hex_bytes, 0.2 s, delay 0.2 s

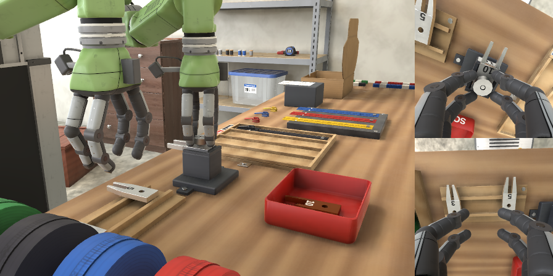R -135 178 521, 0 100 0, 48 0 88, 42, tips 19 -29 147, 18 29 147, -18 29 147, -18 -29 147. L -13 201 685, 1 100 0, 12 -1 99, 21, tips 19 18 147, 18 -18 146, -18 -18 147, -18 18 147. Base. Camera 289, 0 29 96, 100 1 0

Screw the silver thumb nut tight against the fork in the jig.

800800800800800800A9E8008008008008008008008008008008008007F58007FB802804244E118007C180080084180180083F7FF8007C07FE800800800
